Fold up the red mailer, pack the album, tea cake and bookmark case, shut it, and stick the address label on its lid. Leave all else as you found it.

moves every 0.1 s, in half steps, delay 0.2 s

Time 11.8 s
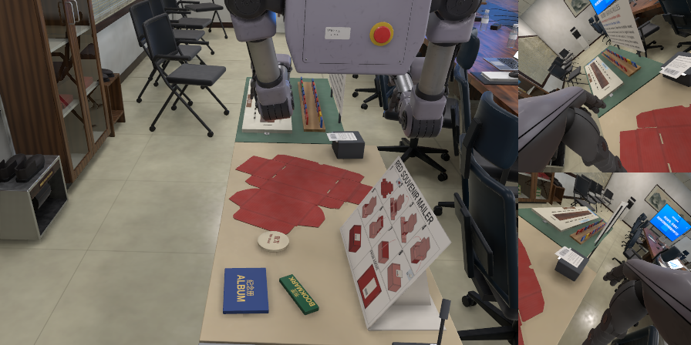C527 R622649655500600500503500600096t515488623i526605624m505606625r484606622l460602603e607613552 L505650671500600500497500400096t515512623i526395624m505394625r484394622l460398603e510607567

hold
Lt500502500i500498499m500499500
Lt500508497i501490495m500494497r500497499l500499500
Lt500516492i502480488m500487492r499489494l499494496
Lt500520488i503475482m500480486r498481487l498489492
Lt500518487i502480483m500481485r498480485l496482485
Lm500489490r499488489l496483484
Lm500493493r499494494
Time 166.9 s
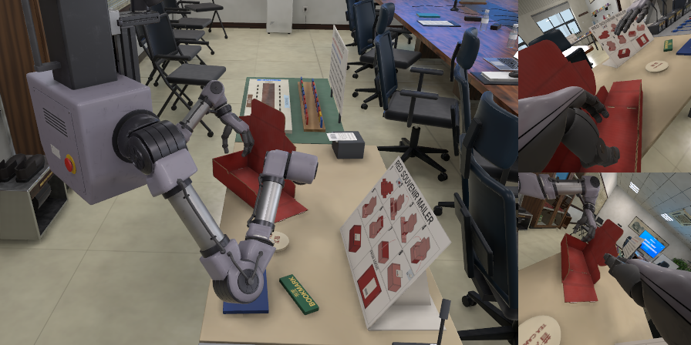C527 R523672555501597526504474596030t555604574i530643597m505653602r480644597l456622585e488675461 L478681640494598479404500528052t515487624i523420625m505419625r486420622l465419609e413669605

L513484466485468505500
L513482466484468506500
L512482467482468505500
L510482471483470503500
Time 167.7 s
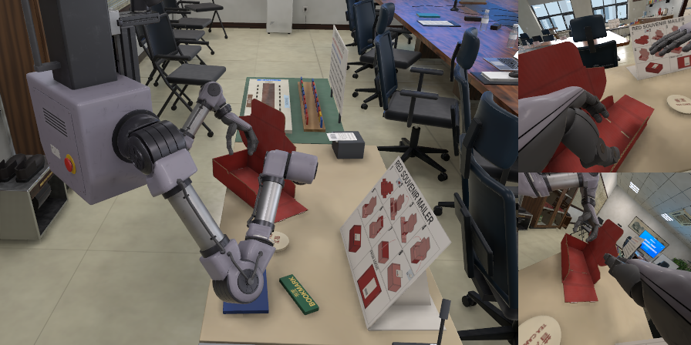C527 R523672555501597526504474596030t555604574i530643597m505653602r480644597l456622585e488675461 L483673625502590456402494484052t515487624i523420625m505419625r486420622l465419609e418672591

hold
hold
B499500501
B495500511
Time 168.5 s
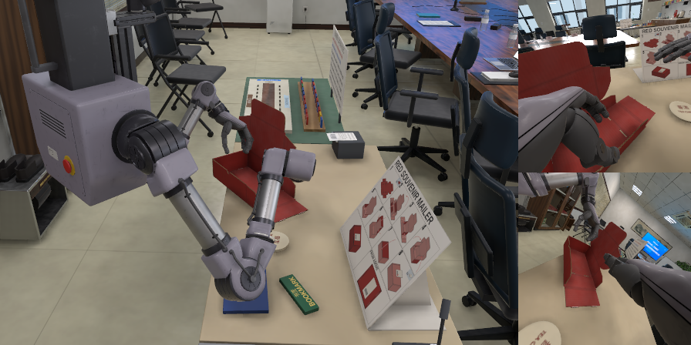C527 R520672559500597526499474597030t555604574i530643597m505653602r480644597l456622585e488675462 L477672626507589454404493474052t515487624i523420625m505419625r486420622l465419609e414672587

B478502545
B487501527
hold
hold
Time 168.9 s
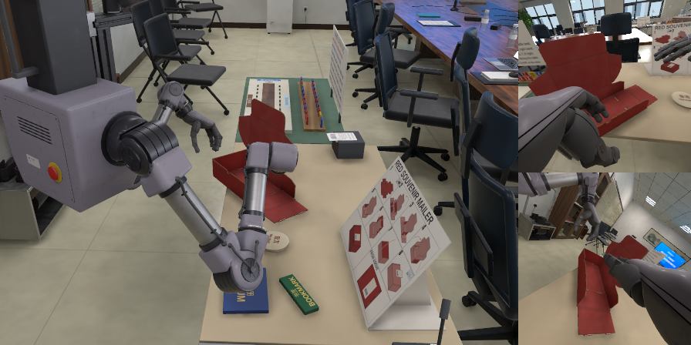C527 R504672569496597525485474595030t555604574i530643597m505653602r480644597l456622585e488675469 L452672629513589455409493460052t515487624i523420625m505419625r486420622l465419609e396672582

hold
hold
hold
hold
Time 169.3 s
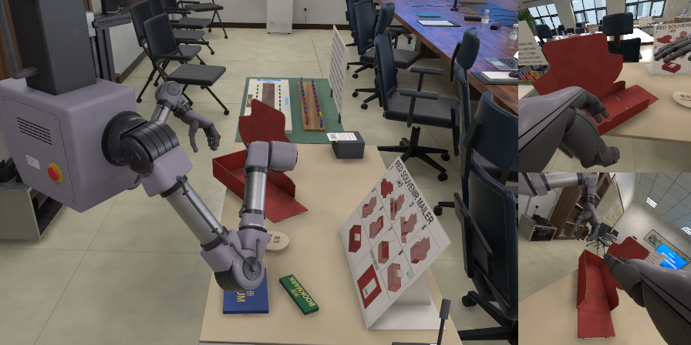C527 R504672570496597526485474595030t555604574i530643597m505653602r480644597l456622585e488675470 L452672629513589455409493460052t515487624i523420625m505419625r486420622l465419609e394672581

hold
L532528514499498504500
L561554528501494510500
L579568533500494512500
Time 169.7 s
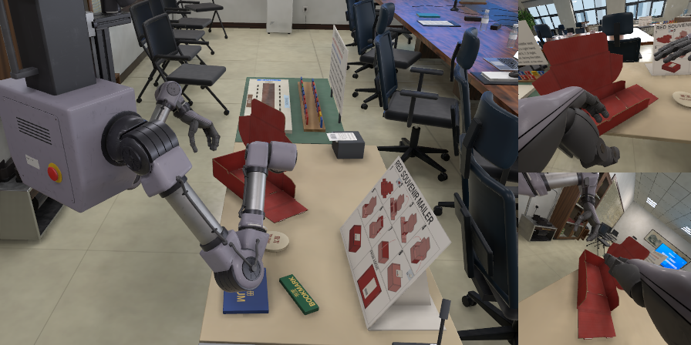C527 R504672569495597526485474595030t555604574i530643597m505653602r480644597l456622585e488675470 L452672629513589456409493459052t515487624i523420625m505419625r486420622l465419609e394672581

L573562531501494510500
L546542521503496507500
L517516507
hold
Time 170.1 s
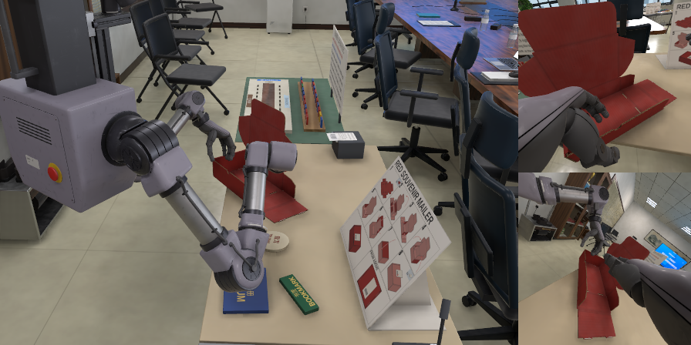C527 R504672569496597526485474595030t555604574i530643597m505653602r480644597l456622585e488675470 L466685636508589455411485456052t515487624i523420625m505419625r486420622l465419609e400666583

hold
hold
hold
L502500501
L503500502
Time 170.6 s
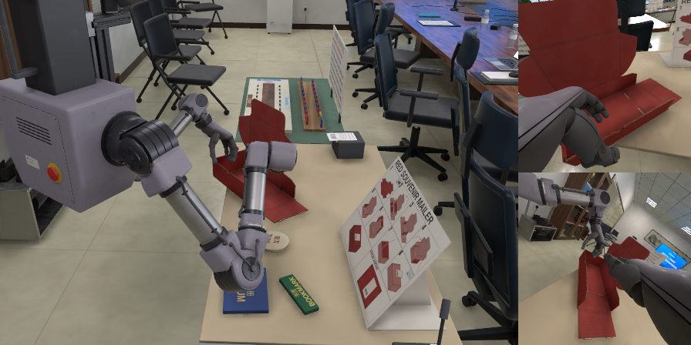C527 R504672569495597526485474595030t555604574i530643597m505653602r480644597l456622585e488675470 L467686636508590456412486456052t515487624i523420625m505419625r486420622l465419609e402665583

hold
hold
hold
L498526499t500499500i500502500m500502500r500502500l500501500
L500554500t500495500i500505500m500505500r500505500l501504500
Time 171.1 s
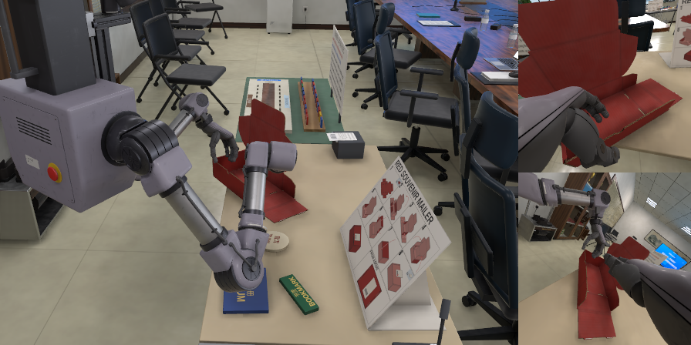C527 R504672570495597526485474595030t555604574i530643597m505653602r480644597l456622585e488675470 L468686636508590456412486456052t515487624i523420625m505419625r486420622l465419609e402665583

L498570499m500505500l501504500
L500570500t500496500i500505500m500505500r500505500l501504500
L500572500t500496500i500505500m500505500r500505500l501504500
L500568500t500496500i500505500m500505500r500505500l501504500
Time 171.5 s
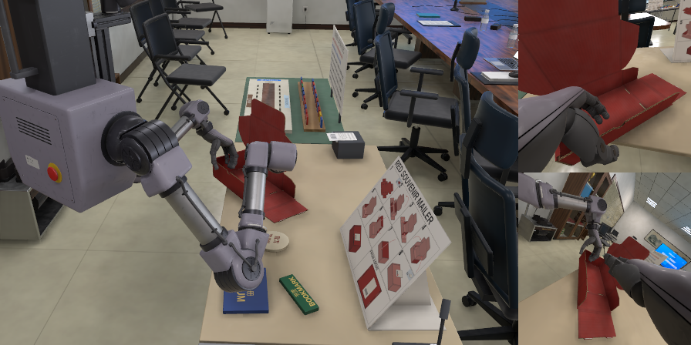C527 R504672569495597526485474595030t555604574i530643597m505653602r480644597l456622585e488675470 L468695636508590456411486456044t515483624i523424625m505423625r487424622l466422609e400667582

L498542499t500496500i500505500m500505500r500505500l501504500
Lt500496500i500505500m500505500r500505500l501504500
Lt500496500i500505500m500505500r500504500l501505500
Lt500496500i500505500m500505500r500504500l501505500
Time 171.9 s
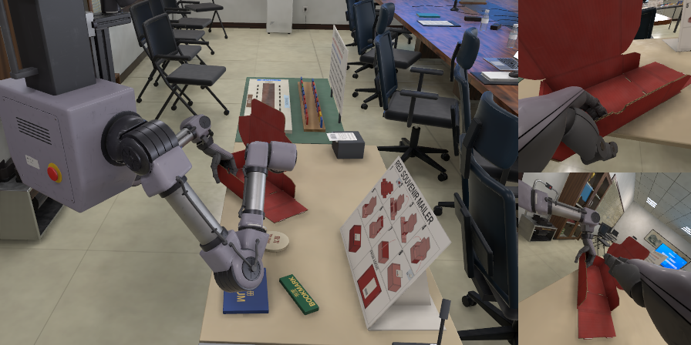C527 R504672569496597526485474595030t555604574i530643597m505653602r480644597l456622585e488675470 L468707636508590456411486456034t515479624i523430625m505430625r487430621l467427609e398669582

Lt500496500i500505500m500505500r500504500l501505500
Lt500496500i500505500m500505500r500504500l501505500
L498502499t500495500i500505500m500506500r500504501l501505500
R498494499 Lt500495500i500505500m500506500r500504501l501505500
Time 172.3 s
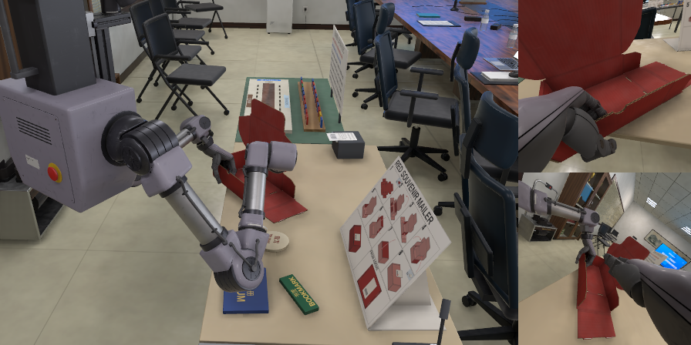C527 R504672570495597526485474595030t555604574i530643597m505653602r480644597l456622585e488675470 L468707636508590457411486456023t515474624i522436625m505436626r488435621l468433609e398670581

R497460501498496499500 Lt500495500i499505500m500506500r500504500l501506500
R494428501497490498500 Lt500495500i499506500m500506500r500505500l501506500
R485430505495480497500 Lt500495500i499506500m500506500r500505500l501506500
R471460507493472496500 Lt500495500i499506500m500500499r500505500l501506500
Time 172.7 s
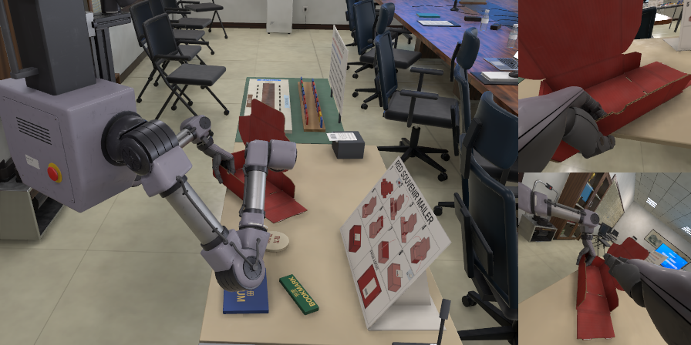C527 R503669569495597525484474595030t555604574i530643597m505653602r480644597l456622585e489674471 L468708636508590457411486456010t515468624i521442626m505443626r488440622l469440610e398669581

R457514508494470498500 Lt500495500r500505500
R452558507496472499500 Lt500499499m500502499r500505500l501503500
R457584503497476501500 Lt502484494i499510495m500507498r501507500l501505500
R462590504499480502500 Lt504470485i499518491m500511496
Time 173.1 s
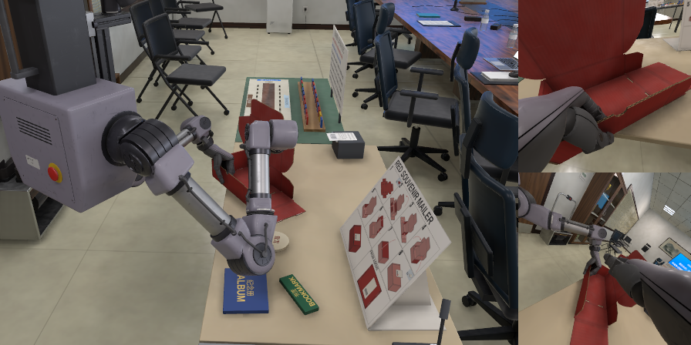C527 R498661571494598521467479592030t555604574i530643597m505653602r480644597l456622585e493673481 L468708636508590456412486456002t515464625i521447626m505446625r489446622l471447610e398670581

R466592501499482502500 Lt506461478i498522488m500511495r500506497
R467590502499484502500 L502500501r501507496
R469592504500486500500 L507500507500510500500
R470592502502488501500 L515500514500522500500r500506497
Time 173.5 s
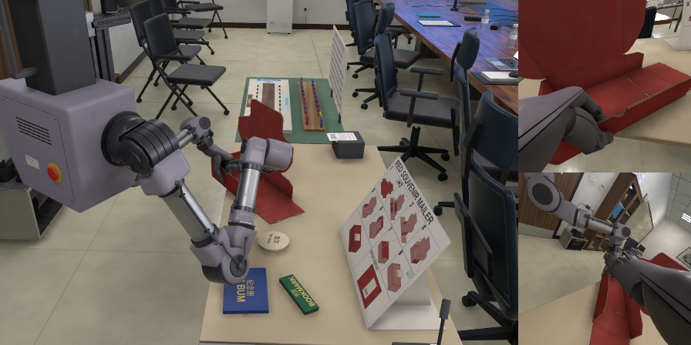C527 R490679571490598518453479586030t555604574i530643597m505653602r480644597l456622585e477683484 L468708636508590457411486456000t515462624i521450625m505450625r489451622l472452610e398670581

R473592504502488501500 L518500519499530502500
R476594504502490501500 L521500516497528501500m500510495
R477592502502490501500 L512506510500518500500
R479590498500492500500 L505512503
